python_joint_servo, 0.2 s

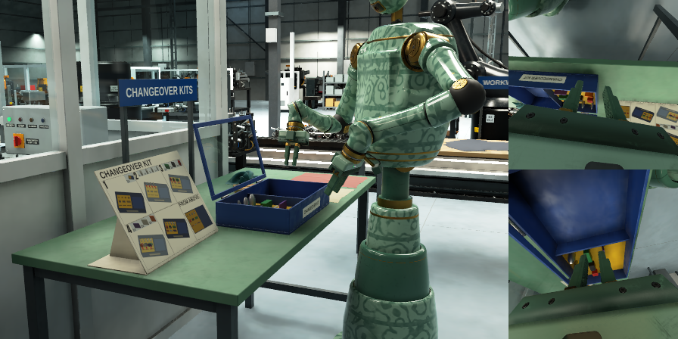R joints 5 29 -24 121 71 -107 17, 356 -164 182, 22 31 -93, -81 58 1, 20. L joints 14 69 -51 120 67 -50 10, 339 261 164, 31 -38 -87, 77 64 0, 37. Torso joints 518. Base. Camera 880 1743 504, -19 -97 -17, -98 20 -1
right.servo_j([0.093, 0.504, -0.418, 2.107, 1.239, -1.868, 0.294])
right.gripper.move(0.020)
left.servo_j([0.248, 1.196, -0.883, 2.090, 1.163, -0.865, 0.171])
left.gripper.move(0.037)
torso.move(0.518)
base.move(0.000, 0.000, 0.000)

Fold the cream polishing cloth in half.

right.servo_j([0.091, 0.506, -0.416, 2.107, 1.240, -1.865, 0.291])
left.servo_j([0.249, 1.194, -0.883, 2.091, 1.161, -0.868, 0.175])
base.move(-0.009, -0.026, -0.094)
